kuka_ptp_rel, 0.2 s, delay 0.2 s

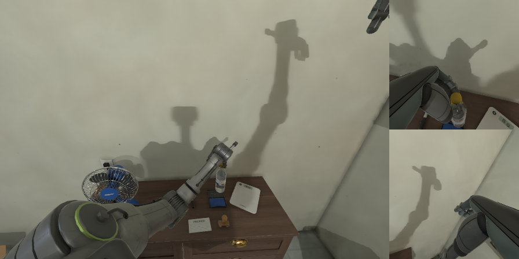R joints 115 11 48 14 -100 31, 774 31 1767, 34 21 -92, 94 -2 34, 114, tips 18 -13 147, 25 124 148, 5 125 149, -15 125 145, -33 123 122. L joints 36 22 86 -8 -92 88, 793 437 1078, 43 -16 -89, -21 -97 7, 21, tips 18 -35 148, 29 -75 149, 7 -74 149, -12 -51 67, -26 -49 60. Torso joints 915. Camera 128 65 1676, 67 61 -43, 67 -74 0

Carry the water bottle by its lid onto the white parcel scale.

L: PTP_REL {A1 2.62, A2 -2.77, A3 -4.25, A4 -0.23, A5 3.20, A6 -2.00}
L: GRIP(6.5)
